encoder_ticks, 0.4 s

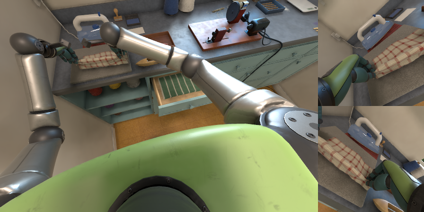R joints 63 6 -63 80 22 -85 58, 648 54 990, 9 0 -100, 100 2 9, 0, tips 15 37 126, 21 50 126, 4 49 127, -12 48 122, -28 49 110. L joints 40 26 -13 90 27 -82 9, 666 288 992, 9 -1 -100, -99 7 -9, 0, tips 17 -43 125, 21 -57 126, 4 -50 127, -12 -47 122, -27 -49 109. Camera 105 -17 1427, 37 -11 -92, -29 -96 0
2770,2111,1329,2956,2295,1086,2713,0,15,37,126,21,50,126,4,49,127,-12,48,122,-28,49,110,2502,2340,1896,3075,2358,1116,2151,0,17,-43,125,21,-57,126,4,-50,127,-12,-47,122,-27,-49,109

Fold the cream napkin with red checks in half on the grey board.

2781,2076,1343,2794,2319,1182,2648,0,17,58,119,20,41,123,5,42,124,-12,48,122,-28,49,110,2580,2286,1857,2883,2338,1192,2112,0,16,-60,119,20,-49,123,5,-43,123,-12,-47,122,-27,-49,109
